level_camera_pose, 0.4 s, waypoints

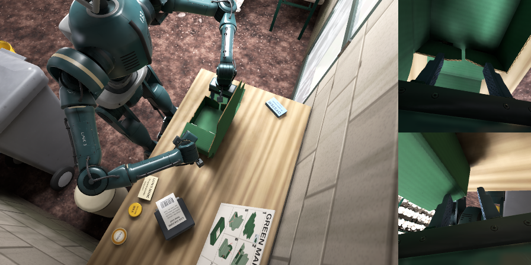R -74 887 394, -19 81 56, -58 37 -73, 45. L 101 898 609, -1 100 1, -90 -2 43, 70. Base. Camera 1783, 0 90 44, 100 0 0
R481722349481581556442537427045 L525725402499600501410498543070 B500500500

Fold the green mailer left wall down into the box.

R487725358468587537449517416061 L525727403498600502410497543070
